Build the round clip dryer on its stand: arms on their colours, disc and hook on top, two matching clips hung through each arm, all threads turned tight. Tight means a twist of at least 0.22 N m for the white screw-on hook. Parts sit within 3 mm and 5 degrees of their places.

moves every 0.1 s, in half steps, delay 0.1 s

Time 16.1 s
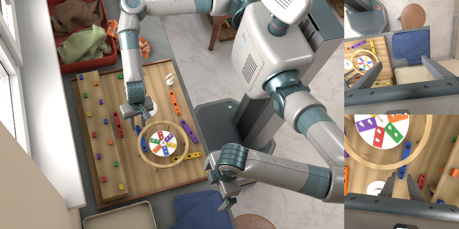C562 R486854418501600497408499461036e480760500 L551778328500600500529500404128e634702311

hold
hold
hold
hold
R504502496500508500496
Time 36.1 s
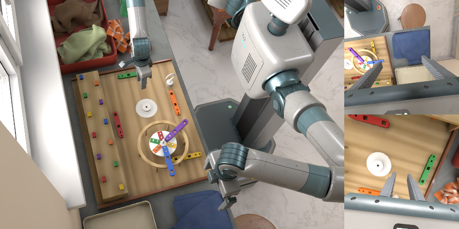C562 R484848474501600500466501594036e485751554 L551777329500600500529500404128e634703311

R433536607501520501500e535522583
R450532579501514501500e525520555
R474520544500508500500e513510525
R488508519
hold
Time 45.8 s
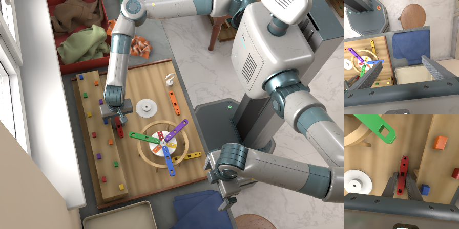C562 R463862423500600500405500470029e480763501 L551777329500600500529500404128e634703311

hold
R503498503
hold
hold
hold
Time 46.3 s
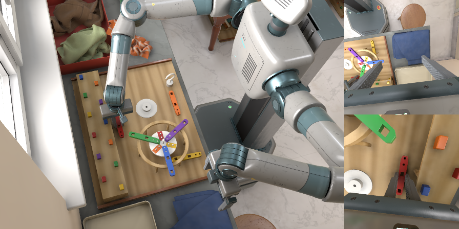C562 R463863423500600500405500470021e480763501 L551777329500600500529500404128e634703311

R500472503
R501442501
R503398500
R508372500
R520368499
R532386497
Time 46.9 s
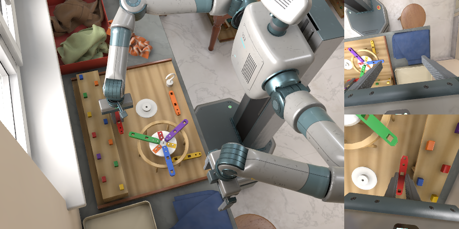C562 R464842423500600499405499470021e479751504 L551777329500600500529500404128e634703311

R555422493
R576456488
R607484481500502500500e506476476
R630500475e508480461
R649508473500504500500
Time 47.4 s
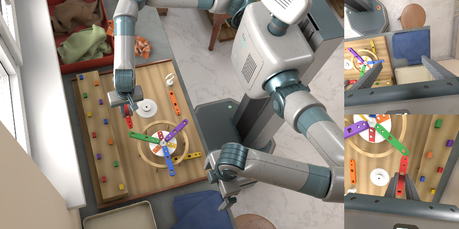C562 R479832420499600500404499470021e480742502 L551777329500600500529500404128e634703311

R649514473
R622520478
R587526484500502497500
R546522493
R520510499
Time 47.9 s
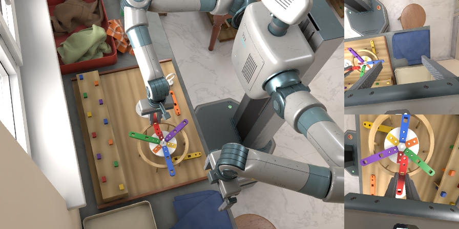C562 R506837414499600500404499472021e482743492 L551777328500600500529500404128e634703311

hold
R503498503
hold
R501500501
R500510503
R499522501
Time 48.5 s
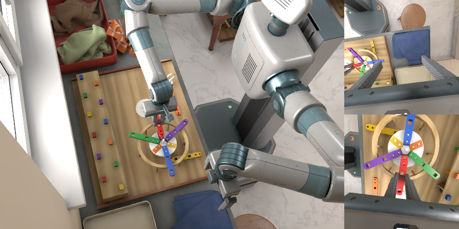C562 R507838414500600500404500473021e482744491 L551777329500600500529500404128e634703311

R500528503
R500526503499498501500
R500518503
hold
R501500501
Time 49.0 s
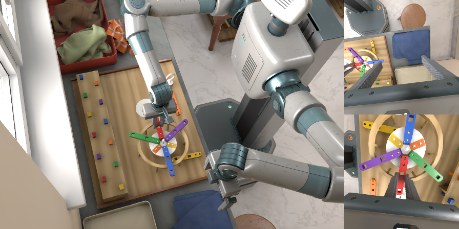C562 R507843414500600500404500472021e482747491 L551777329500600500529500404128e634703311

hold
hold
R501498501500500500511
hold
hold
hold
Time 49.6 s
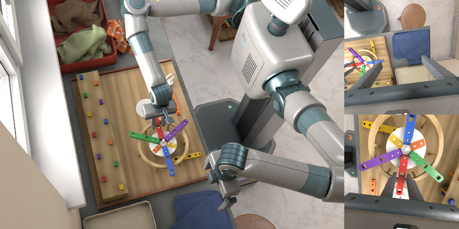C562 R507843414500600500404500472032e482747491 L551777329500600500529500404128e634703311

R500486503
R500464503
R505448510
R513446525
R527466551e496468537
R541496580
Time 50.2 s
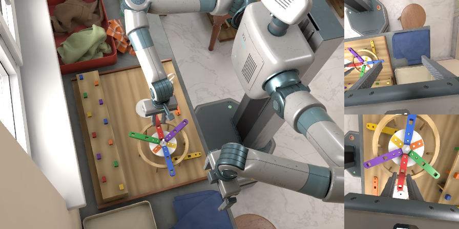C562 R508835416499600500404499472032e482741495 L551777328500600500529500404128e634703311

R552528604500500500504
R558552617
R561566623501498499500
R563574621
R555570606e490552556
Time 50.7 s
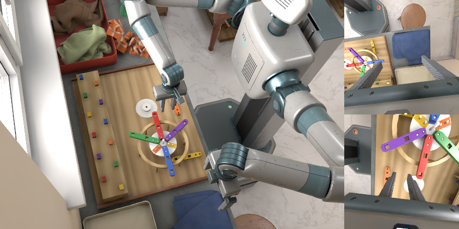C562 R519844440499600500404499471036e479747509 L551777329500600500529500404128e634703311

R542562581e493546540
R527544551
R515524525
R505508510500500500500
hold
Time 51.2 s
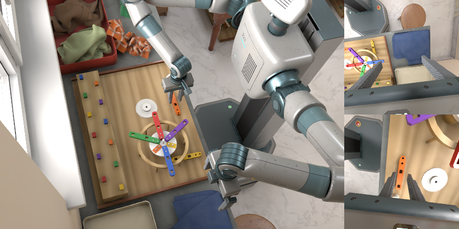C562 R526855453500600500404500471036e478754514 L551777329500600500529500404128e634703311

hold
hold
hold
R503514503
R503530506
R505540507
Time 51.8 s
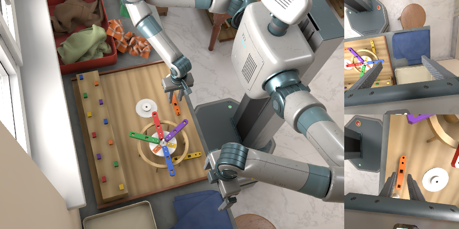C562 R526856453500600500404500471036e478756515 L551777329500600500529500404128e634703311

R502538504
R500528503
R501516501
hold
hold
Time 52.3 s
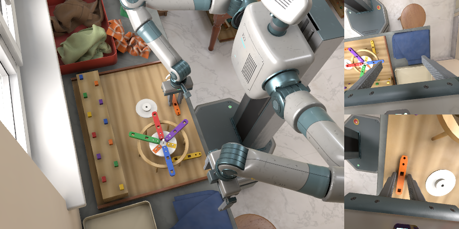C562 R527863454500600500404500471036e478761514 L551777329500600500529500404128e634703311

hold
R500498503500500500464
hold
hold
hold
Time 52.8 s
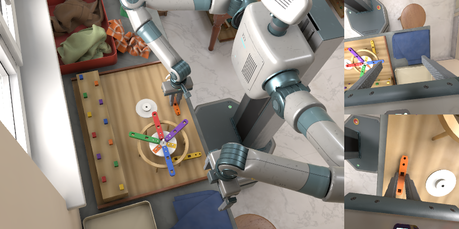C562 R527863454500600500404500471021e478761515 L551777329500600500529500404128e634703311

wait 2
R501474501
R501450501e500456503
R500432497500496500500e501440499
R497432489500490500500e501434496
R490434469500474500500
R482438451500460500500
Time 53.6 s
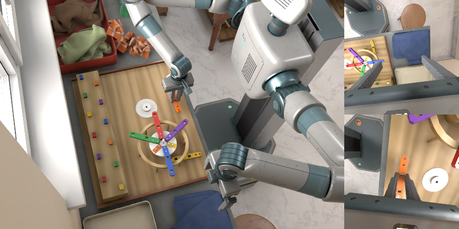C562 R526852452500600500406500467021e479750514 L551777329500600500529500404128e634703311

R475442432500444500500
R470446419500434500500
R467450411500428500500
R466454410499426501500
R466458407499424501500
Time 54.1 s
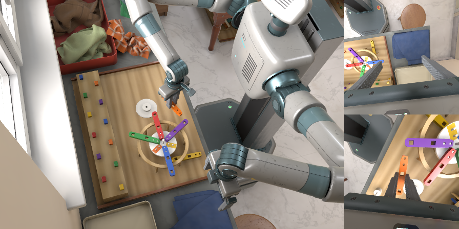C562 R520840436500600500430500429021e481739502 L551777328500600500529500404128e634703311

R464462408499422501500e513484441
R466464407500422500500e514490437
R466464407500422500500e514494440
R466466407499424501500
R466468407499424501500
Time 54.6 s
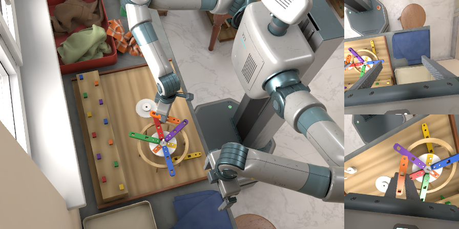C562 R511831413500600500486501401021e484737489 L551777328500600500529500404128e634703311

R466472407499422501500
R464474405499422501500
R464480408499422501500
R466486410499424501500
R468496417499430501500
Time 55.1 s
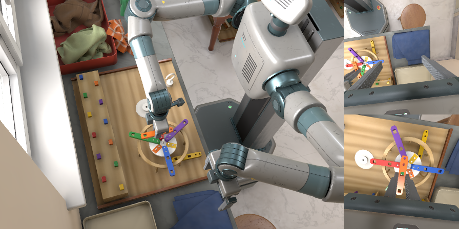C562 R504826394500600500538500408021e489741474 L551777329500600500529500404128e634702311

R472506426499438501500
R479524446499452501500
R485538462499466501500
R493552481
R498556493
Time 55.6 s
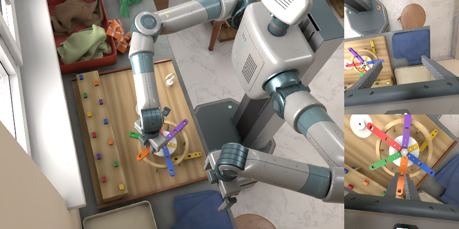C562 R498831380500600501571500429021e493749463 L551777328500600500529500404128e634702311

R501542501
hold
hold
hold
hold
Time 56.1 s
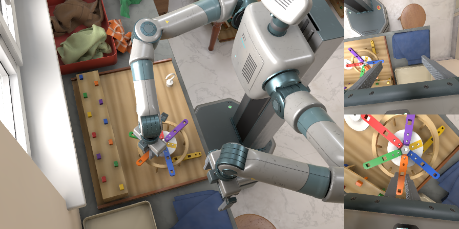C562 R498838379500600500572500430021e493752463 L551777329500600500529500404128e634702311

hold
hold
R500498503
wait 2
R500510503
R500522503
R501530501
R501526501
R501516501
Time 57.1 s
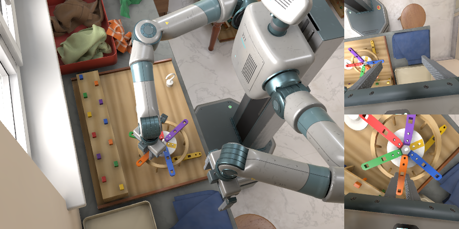C562 R498842379500600500572500430021e493755462 L551777329500600500529500404128e634702311

hold
hold
hold
R502498504500498500511
hold
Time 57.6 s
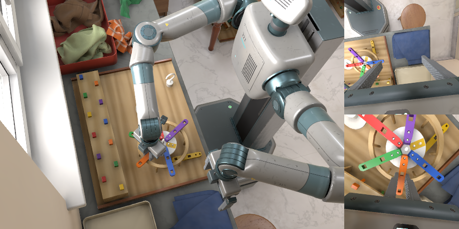C562 R498843379500600500572500430032e493756462 L551777329500600500529500404128e634702311

hold
hold
R501486501
R501468501
R517456505500506500500
R543460509500514500500e501468501
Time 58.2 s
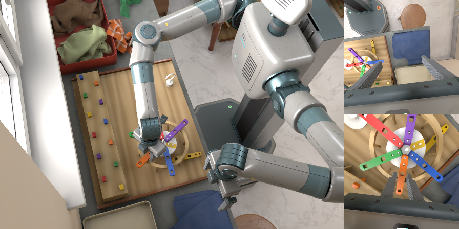C562 R498840379500600500572500431032e493754463 L551777329500600500529500404128e634702311

R577474516500526500500e503470500
R610488521500536500500e507474493
R631496525500542500504e512478484
R640498524499544499500e516482477
R641498526499546499500e520480472
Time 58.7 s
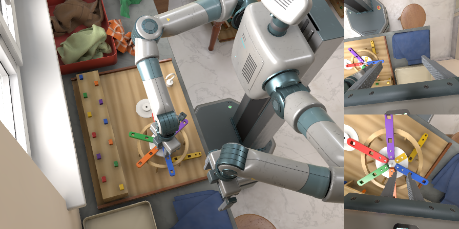C562 R518836383499600500554500416036e494747461 L551777329500600500529500404128e634703311

R640498527499546499500
R626502525501542499500
R597508521501532499500
R564530512501522499500
R533564508
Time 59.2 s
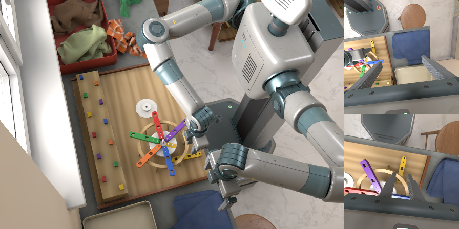C562 R545837387499600500527500404036e500744454 L551777329500600500529500404128e634702311

R512586505
R503588503
R501566501
R501536501
hold
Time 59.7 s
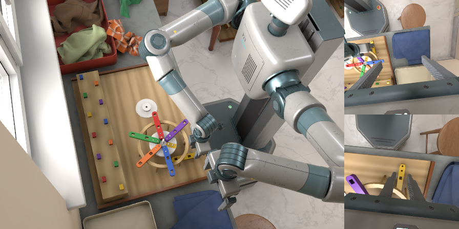C562 R547854388500600501524500403036e501755451 L551777329500600500529500404128e634702311

hold
hold
R502514504
R500528506
R502540507
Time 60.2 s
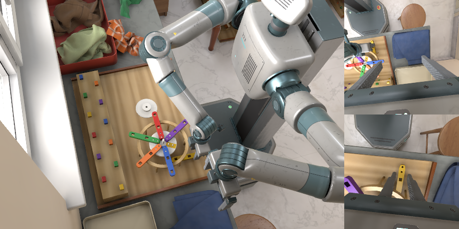C562 R547857388500600500524500403036e501757451 L551777329500600500529500404128e634702311

R502538504
R503528503
R501514501
hold
hold
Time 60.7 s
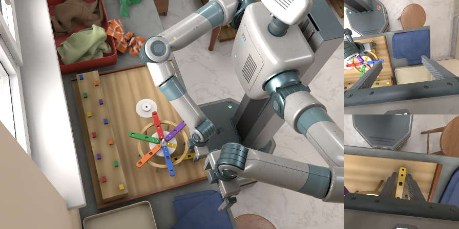C562 R548863388500600500524500403036e501761451 L551777329500600500529500404128e634702311

R500498503499502499464
hold
hold
hold
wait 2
R504478504500498500500
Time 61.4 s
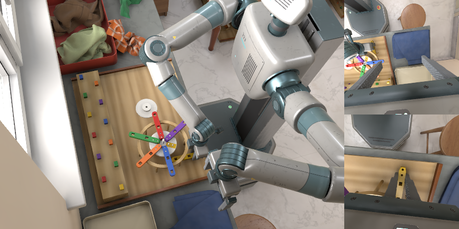C562 R547863388500600500523500403021e501761451 L551777329500600500529500404128e634702311

R515460508500492500500
R536452517499478501500
R558460528500466500500
R571466535501458501500
R570462533501460501500e519466479
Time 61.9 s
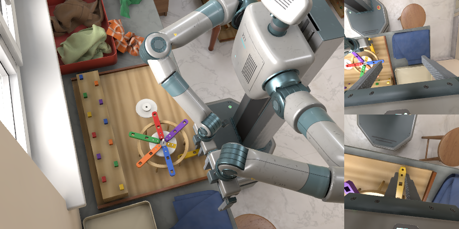C562 R556855392500600499539500408021e502755450 L551777329500600500529500404128e634702311

R549440526500472500500 Le496500499
R526418516
R506414505501502499500
R497430503501516499500
R489450501500538500500
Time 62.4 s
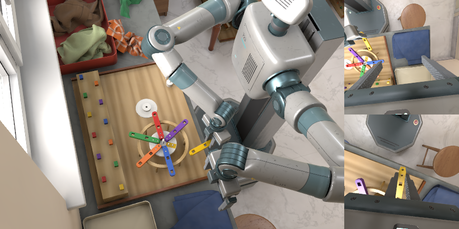C562 R562840395500600500548500412021e503744450 L551777329500600500529500404128e634702311

R480464501500562500500
R473476500500582500500
R469482499500594500500
R467488500500600500500
R469490499500602500500
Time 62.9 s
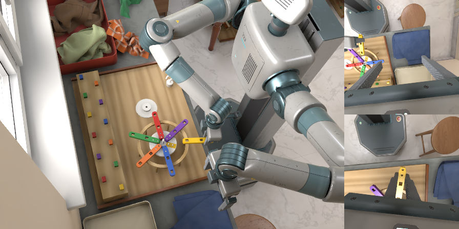C562 R556834395500600500490500401021e501740453 L551777329500600500529500404128e634702311

R466492499500602500500
R466494499499602501500
R466496499499604501500
R469498499499604501500e495486512
R467498497500604500500e495486512
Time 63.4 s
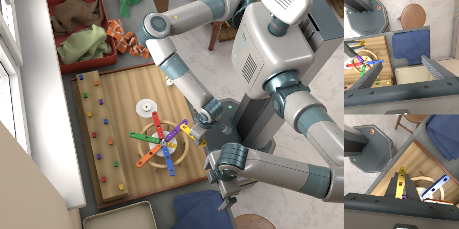C562 R548834394500600500422500437021e499737457 L551777329500600500529500404128e634702311

R466498499500602500500e495486512
R466500499499602499500e495490512
R467500500499602501500
R467500500499604501500
R469500499500604500500
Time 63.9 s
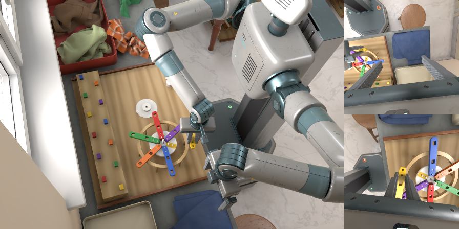C562 R541834393500600500401500511021e498734459 L551777329500600500529500404128e634702311

R469500499500604500500
R467500500500604500500
R466502499500602500500
R466502499500602500500e500488506
R467502497500602500500e503486503
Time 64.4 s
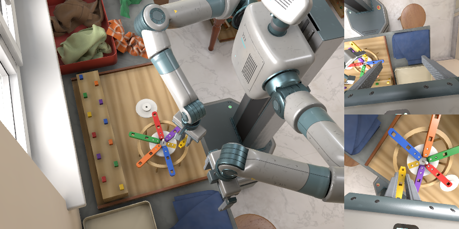C562 R532835392500600500444500583021e497732461 L551777329500600500529500404128e634702311

R466504499499604501500e503484503
R469506499499604501500e501490501
R470508500500600500500e503492500
R473510500500582500500
R480512501500562500500
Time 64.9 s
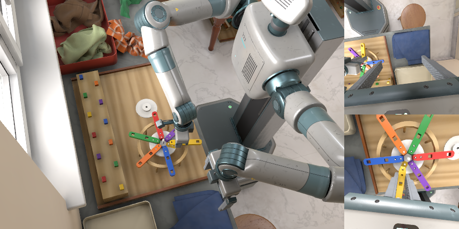C562 R526836392500600500509500600021e498729462 L551778329500600500529500404128e634703311

R490508502500536500500
hold
hold
hold
R500510503
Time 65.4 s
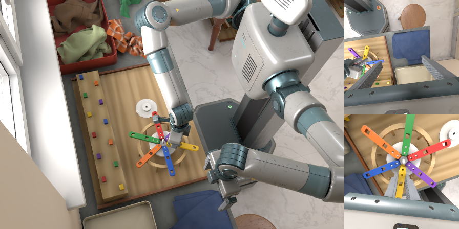C562 R524838392500600500525500597021e498729462 L551777329500600500529500404128e634703311

R500522503500502500500
R500530503
R501526501
R500518503
hold
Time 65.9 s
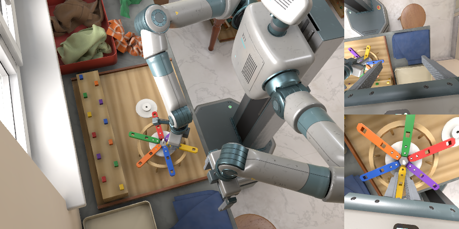C562 R524843392500600500525500597021e498733460 L551777328500600500529500404128e634703311

hold
hold
R501500501500500500511
hold
hold
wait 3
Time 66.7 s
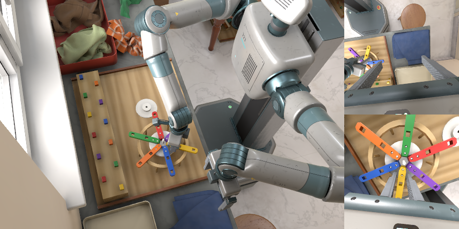C562 R524843391500600500525500597032e498733460 L551777328500600500529500404128e634703311

R502484504
R502462504
R498440509
R491428519
R479436541
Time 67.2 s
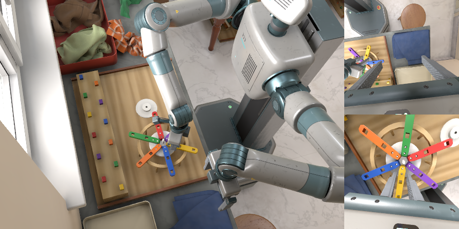C562 R524837392500600500526500597032e497728463 L551777329500600500529500404128e634703311

R465458565
R451486593500498500524
R438504614
R430514625500498500500
R427516631500498500500
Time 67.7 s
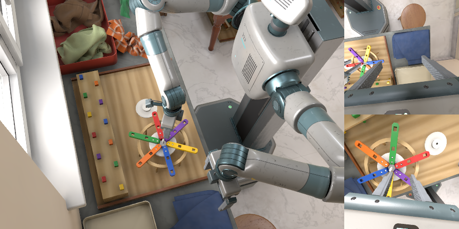C562 R514831409500600500525500597056e490723484 L551777329500600500529500404128e634703311

R429518630e466502623
R430518631e475502623
R438520616
R448528596501498501500
R462548571
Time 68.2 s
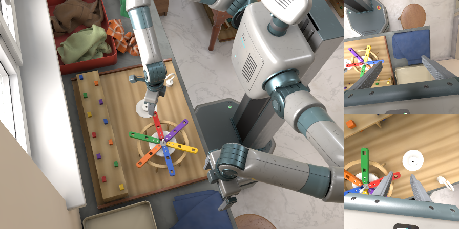C562 R499835436500600499524501597056e484724510 L551777329500600500529500404128e634703311

R473574551
R483588533
R491584519500500500500
R498562509e487554499
R500532503e493536496
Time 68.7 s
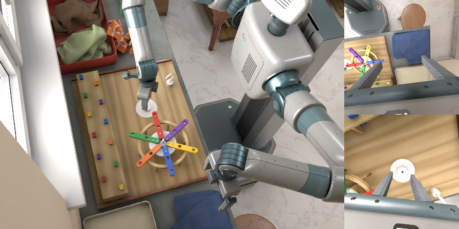C562 R494853445500600500523500597056e481736514 L551777328500600500529500404128e634703311

Re496520502
R501500501
hold
hold
R502512504
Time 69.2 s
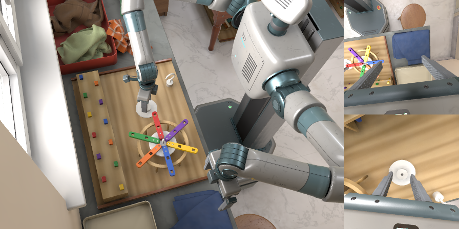C562 R494854445500600500523500597056e480738514 L551777329500600500529500404128e634703311

R503528506
R503538506e494542497
R503536503e493554505
R501524501e494546513
R500514503
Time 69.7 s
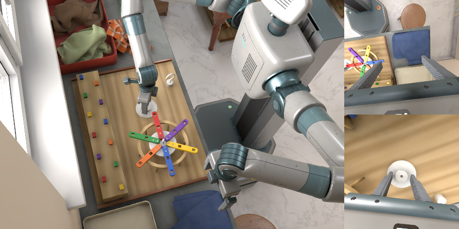C562 R494861446500600500523500597056e479746515 L551777329500600500529500404128e634703311

hold
hold
hold
R501498501500500500460
R501498501500500500460
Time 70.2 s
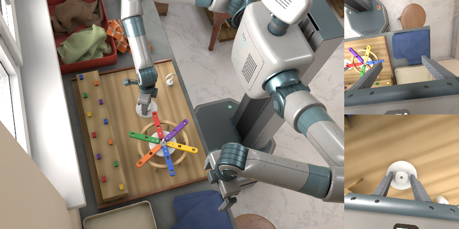C562 R494862446500600500523500597048e479748515 L551777329500600500529500404128e634703311

R501498501500500500460
R500498503500500500490
R500498503500500500490
R500498503500500500490
R501498501
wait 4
R501474501
R501446501
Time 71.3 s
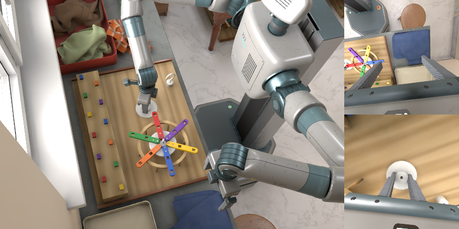C562 R494861446500600500523500597038e479747515 L551777329500600500529500404128e634703311

R501406499e509434514
R505378494
R509368484
R514378475
R518410459
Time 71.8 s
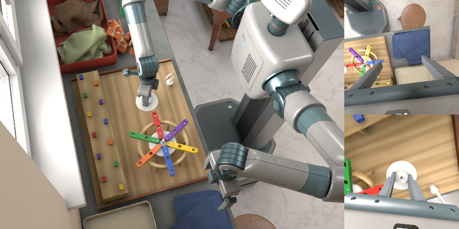C562 R495837443500600500523500597038e482731518 L551777329500600500529500404128e634703311

R523440442
R533466416e510480415
R541478392
R549484372
R551488363
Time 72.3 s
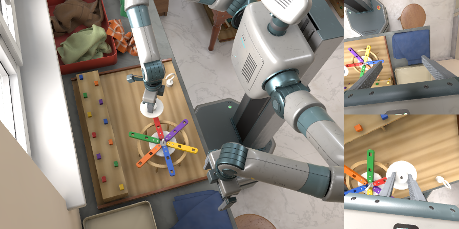C562 R502828424500600501523499597038e485726499 L551777328500600500529500404128e634703311

R553488361
R552490369
R543502393
R532512423
R516512461
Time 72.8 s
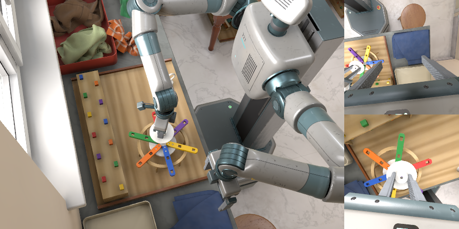C562 R512828397500600501523499597038e491730473 L551777328500600500529500404128e634702311

R506506484
hold
hold
hold
R503508503
